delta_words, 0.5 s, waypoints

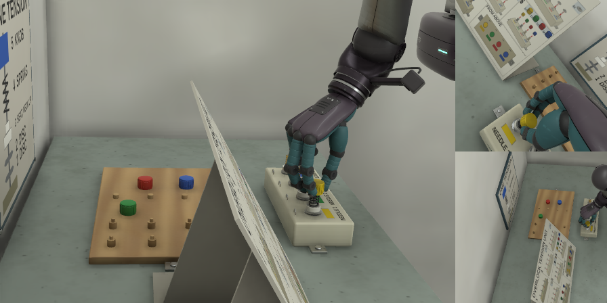R 152 347 946, 1 100 0, -84 0 -54, 15, tips 14 31 124, 24 60 125, 5 61 125, -10 42 56, -22 41 51. Base. Camera 423, 2 30 95, 100 -5 0

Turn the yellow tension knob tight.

R right 1 up 1 away 1 tipaway 1 cw 44 close 15t503522492i498490496m501491496r500500500l501499501 B500500500
